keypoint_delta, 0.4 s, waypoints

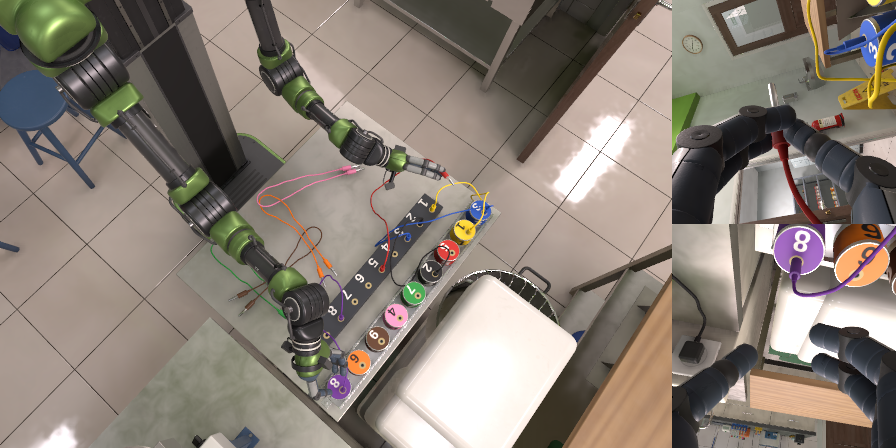R 1 1147 29, 39 85 -36, 44 17 88, 36, tips 0 -27 146, 12 26 147, -12 26 146. L 285 1184 567, 94 -2 -33, 14 93 34, 0, tips 0 8 144, 12 -1 143, -12 -13 147. Base. Camera 1369, 1 94 33, 100 -1 0

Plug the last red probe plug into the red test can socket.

R500500500t500500500i500500500m500500500 L545453459461557443450572428t500493497i500501500m500514494 B500500500
